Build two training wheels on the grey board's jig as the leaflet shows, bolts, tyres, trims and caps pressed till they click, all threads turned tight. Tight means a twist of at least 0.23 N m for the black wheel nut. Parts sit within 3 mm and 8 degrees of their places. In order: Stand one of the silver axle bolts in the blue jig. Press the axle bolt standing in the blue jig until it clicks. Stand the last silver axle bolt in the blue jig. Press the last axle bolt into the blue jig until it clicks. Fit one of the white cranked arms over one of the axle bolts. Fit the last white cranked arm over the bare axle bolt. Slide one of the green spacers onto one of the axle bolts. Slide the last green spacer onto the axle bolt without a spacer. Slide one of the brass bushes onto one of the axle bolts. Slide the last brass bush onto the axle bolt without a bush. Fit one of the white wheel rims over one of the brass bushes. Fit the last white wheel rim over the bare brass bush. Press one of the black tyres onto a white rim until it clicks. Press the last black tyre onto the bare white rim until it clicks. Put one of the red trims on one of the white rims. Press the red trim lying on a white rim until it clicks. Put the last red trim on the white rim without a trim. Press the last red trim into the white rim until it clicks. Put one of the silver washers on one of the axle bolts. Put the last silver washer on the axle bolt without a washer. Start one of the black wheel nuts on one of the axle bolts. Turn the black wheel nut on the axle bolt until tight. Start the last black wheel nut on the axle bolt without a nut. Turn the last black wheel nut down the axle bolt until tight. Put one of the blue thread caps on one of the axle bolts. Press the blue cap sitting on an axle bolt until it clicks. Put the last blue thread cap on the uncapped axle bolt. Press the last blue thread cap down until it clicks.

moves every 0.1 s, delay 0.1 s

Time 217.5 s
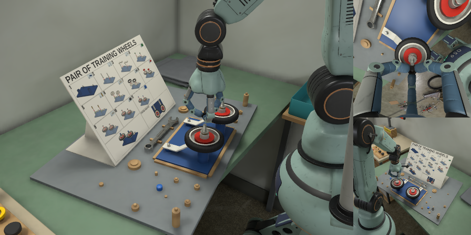C532 R520618435500600500593500464013t500486632i513507632m487507632e584498427

R500513499
R500512500
R500512500
R500511500
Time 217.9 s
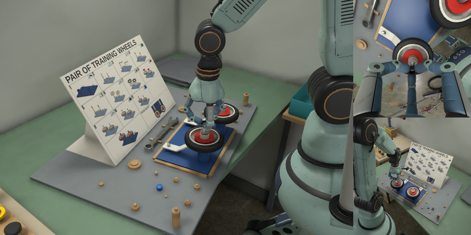C532 R520624434500600500593500464013t500486632i513507632m487507632e580499428

R500509500
R500505500
R500502500i495496497
hold
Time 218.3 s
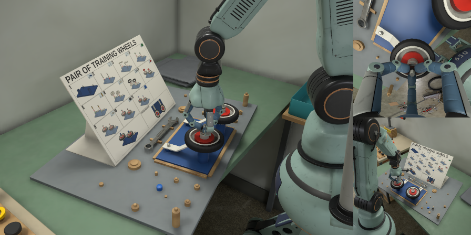C532 R520628435500600500593500464013t500486632i513507632m487507632e576499428

hold
R500500500500522500500
R500500500500544500500
R500501500500552500500
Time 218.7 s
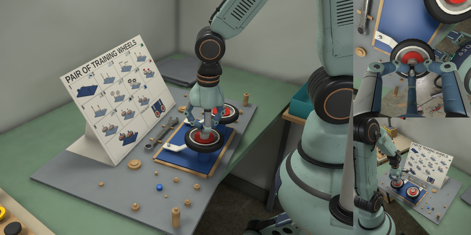C532 R520628435499600500583500444013t500486632i513507632m488507632e577499428

R500501500500552500500
R500500500500551500500
R500500500500551500500
R500500500499552500500
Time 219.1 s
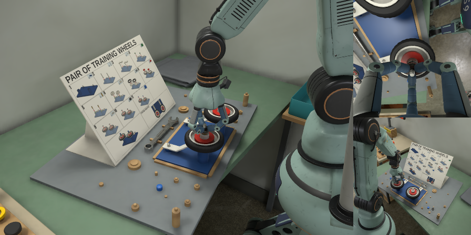C532 R520628435499600500521500402013t500486632i513506632m488507632e577499428

R500500500499553500500
R500500500500553500500
R500500500500551500500
R500500500500551500500
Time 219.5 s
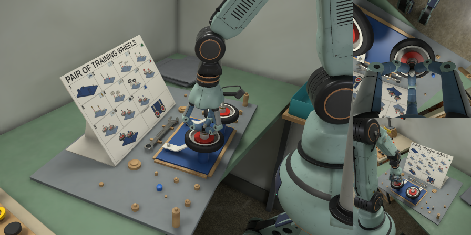C532 R520628435500600500445500416013t500486632i513506632m488507632e577499428

R499500500499552500500
R499500500499552500500
R500500500500552500500
R500500499500552500500
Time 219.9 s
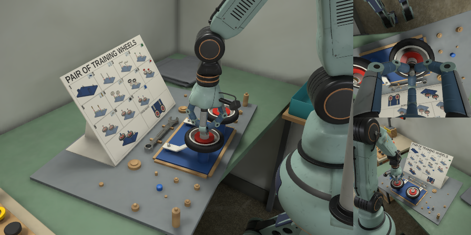C532 R520628435500600500402500478013t500486632i513506632m488507632e576499428

R500500500500552500500
R500500500500552500500
R499500500500552500500
R499500500500551500500
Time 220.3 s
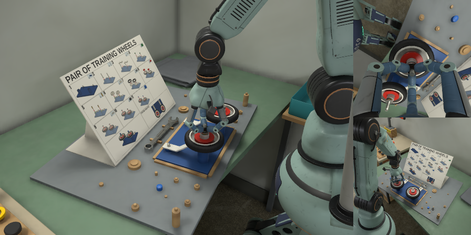C532 R520628435500600500416500554013t500486632i513506632m488507632e576499428

R500500500500552500500
R500500500500553501500
R499499500500552501500
R499499500500552500500
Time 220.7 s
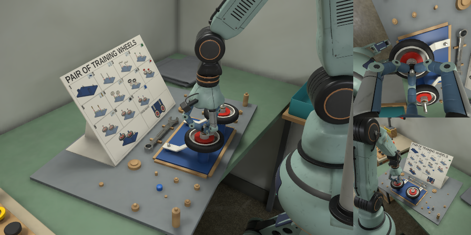C532 R520628435500600500477500597013t500486632i513506632m488507632e576499428

R499500500499552500500
R499500500500552500500
R500499500500552500500
R499499500500551500500
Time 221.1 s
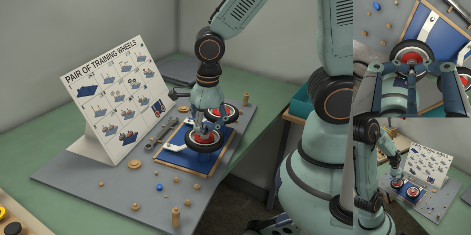C532 R520628435500600500553500585013t500486632i513506632m487507632e576499428

R499500500500552500500
R499500500500552500500
R500499500500549500500t500503498i496498497m504497497
R500499500500531500500t500501499i498499499m502499499
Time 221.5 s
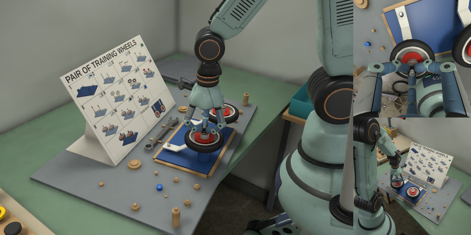C532 R520628435500600500597500524013t500486632i513507632m487507632e576499428

Rt500499500i501500500m499500500
Rt500497500i503501500m497501500
Rt500496500i503502500m497502500
hold
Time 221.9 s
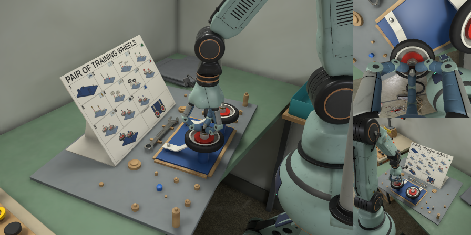C532 R520627435500600500600500507017t500484632i515507632m486508633e576499428

Rm498501500
R500500500500496500500
R500500500500477500500i500501500
R500500500500457500500
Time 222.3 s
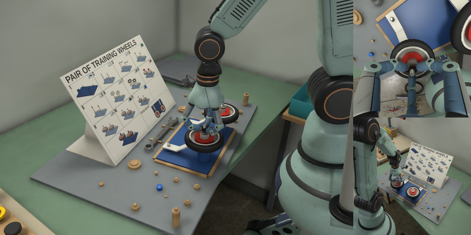C532 R520627435500600500599500514022t500481632i517509633m483509632e576499428

R500500500500449500500
R500500500500446500500
R500500500500445500500
R500500500500446500500
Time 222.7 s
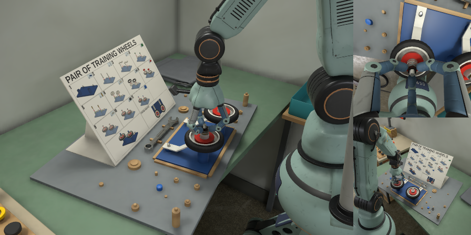C532 R520627435500600500561500579022t500481632i516510633m483509633e576499428

R500500500500446500500
R500500500500445500500
R500500500500445500500
R500500500500446500500
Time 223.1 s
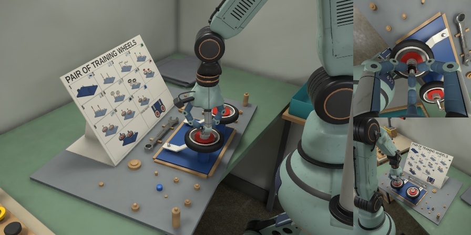C532 R520627435500600500485500599022t500481632i516510633m483509633e577499428

R500500500500446500500
R500500500500446500500
R500500500500446500500
R500500500500446500500
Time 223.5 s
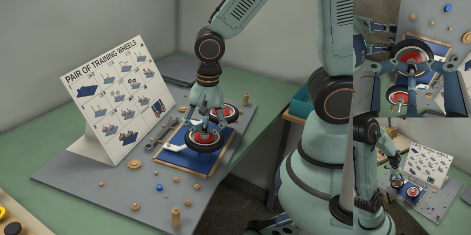C532 R520627434500600500418500557022t500481632i516510633m483509633e577499428

R500500500500446500500
R500500500501447500500
R500500500501447500500
R500500500500445500500
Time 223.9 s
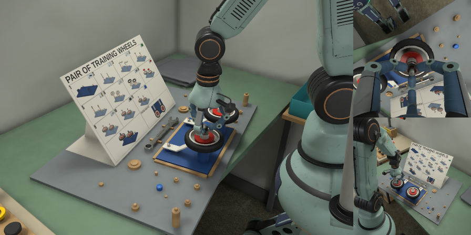C532 R520627435500600500402500480022t500481632i516510633m483509633e577499428

R500500500500446500500
R499500500500446500500
R500500500500445500500
R500500500501446500500
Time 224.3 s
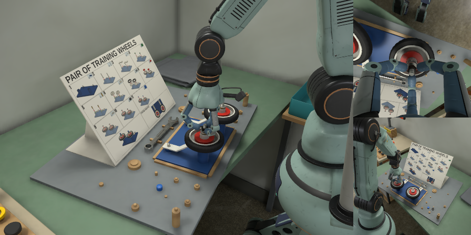C532 R520627434500600500447499415022t500481632i516510633m483509633e577499428

R500500500501445500500
R500500500500445500500t500505500i496497500m504498500
R500500500500446500500
R500500500501450500500i496497500m504498500
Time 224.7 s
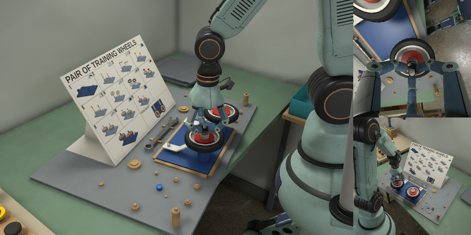C532 R520627435500600500526500403018t500483632i515509633m485508633e577499428

R500500500501468500500t500498500i501500499m505498500
R500500500500488500500t500499500i499499499m501500500
Rt500503498i495497497m503498497
Rt500506497i491495495m506497495
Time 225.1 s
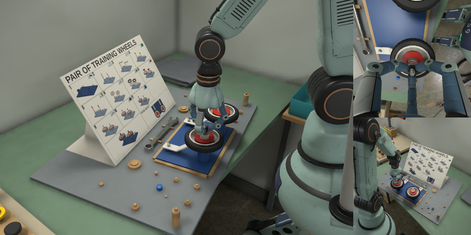C532 R520627434500600500561500421016t500484632i514508633m487507633e577499428

R500500501500504500500t500503499i494497497m504498497
R499500500500523500500t500503499i494497497m505498497
R499500500500543500500t500503498i494496496m506497496
R500500500500552500500t500504498i492496495m507496496
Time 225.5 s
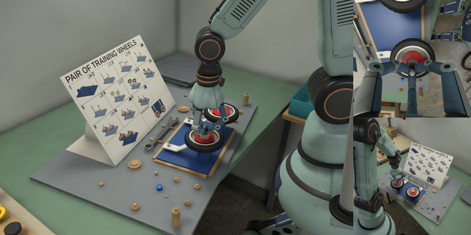C532 R520627434500600500540500409013t500486632i513507633m488507632e577499428

R500500500500554500500t500505497i491495494m507496495
R500500500499554500500i490495493m508495494
R500500500499555500500t500506496
R500500500500555500500i490495493
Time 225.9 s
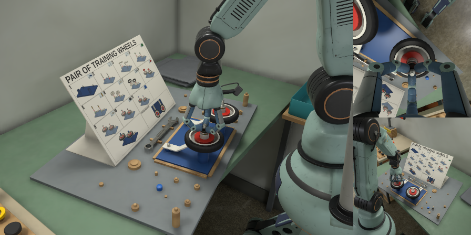C532 R520628435500600500462500407012t500486632i513507632m488506632e576499428

R500500500500554500500
R500500500500554500500
R500500500500555500500
R499500500500555500500
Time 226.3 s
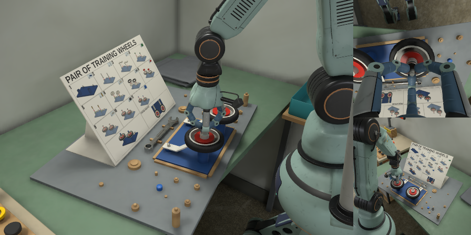C532 R520628435500600500407500463012t500486631i512507632m488506632e576499428

R499500500500555500500
R500500500500555501500
R500500500500554501500
R499500500499554500500
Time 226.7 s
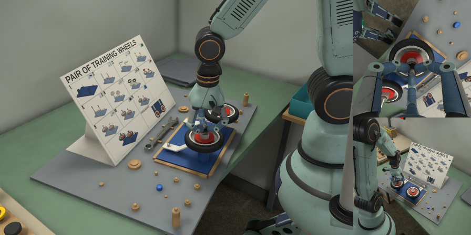C532 R520628435500600501410499543012t500486632i512507632m488506632e576499428

R499500500499554500500
R499500500500555500500
R499500500500555500500
R499500500500554500500
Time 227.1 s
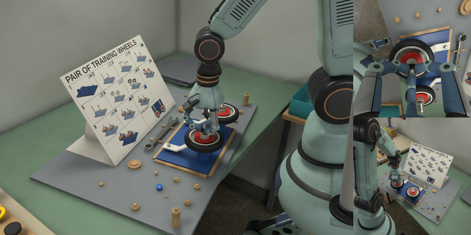C532 R520628435500600500470500595012t500486632i512507632m488506632e576499428

R499500500500554501500
R499500500500555501500
R499500500500554500500
R499500500500554500500
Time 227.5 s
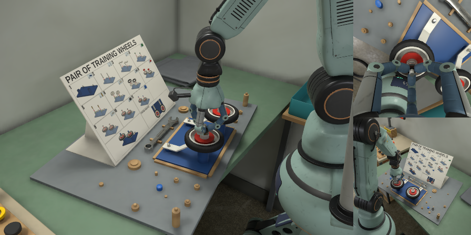C532 R520628435500600500548500588012t500486631i512507632m488506632e576499428

R499500500500555500500
R499500500500555500500
R499500500500551500500t500504498i493496495m507497496
R499500500500532500500t500501500i497498499m503499499
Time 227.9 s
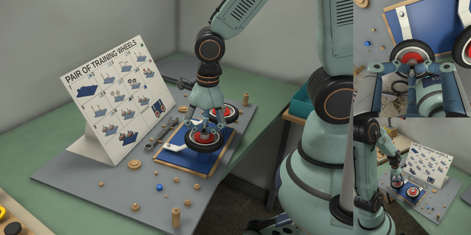C532 R520628435500600500597500525012t500486631i512507632m488506632e576499428

Rt500499500i501500500m499500500
Rt500497500i502501500m497501500
Rt500496499i503502499m497501499
Rt500497500
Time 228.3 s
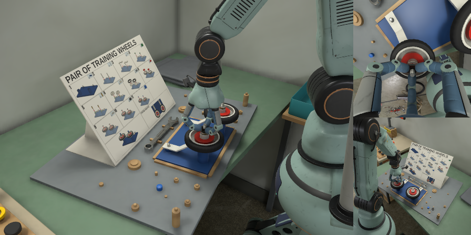C532 R520628435500600500600500508017t500484632i514508633m486508632e576499428

hold
R500500500500496500500m499501500
R500500500500478500500t500499501i501500501m499501501
R500500500500458500500
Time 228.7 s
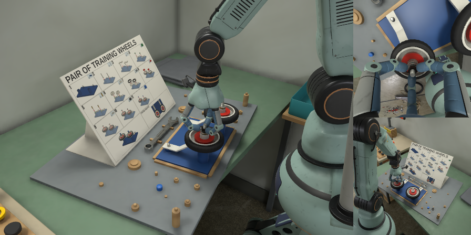C532 R520628435500600500599500514021t500482632i516510632m484509632e576499428

R500500500500448500500
R501500500500445500500
R501500500500446500500
R500500500500447500500
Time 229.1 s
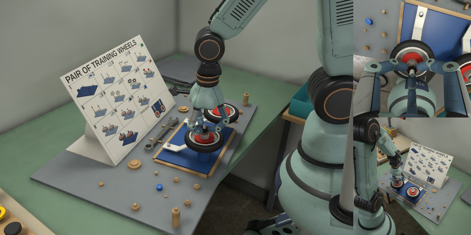C532 R520628435500600500561500579022t500481632i517509633m483509633e576499428

R499500500500446500500
R500500500500445500500
R500500500500446500500
R500500500501446500500
